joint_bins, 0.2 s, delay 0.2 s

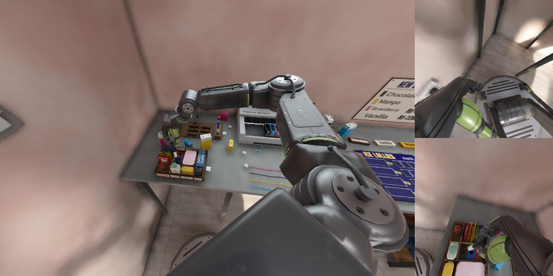R joints 90 46 -100 99 87 -50 28, 497 -128 948, -25 10 -96, 84 51 -17, 6, tips 15 36 124, 23 59 125, 7 56 125, -10 41 61, -21 40 55. L joints -44 12 5 107 42 -55 7, 110 187 631, -40 -54 -74, -85 -8 52, 96, tips 15 12 123, 21 -106 124, 4 -106 125, -13 -107 122, -28 -104 102. Torso joints 451. Base. Head -33 48. Camera 87 -43 1419, 56 -36 -74, -54 -84 0

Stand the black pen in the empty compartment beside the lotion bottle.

128 128 128 128 128 128 128 0 128 128 128 128 128 128 128 128 128 128 128 128 128 128 128 128 128 128 128 128 128 128 255 128 128 128 128 128 128 128 128 128 128 128 128 128 128 128 128 128 128 128 128 128
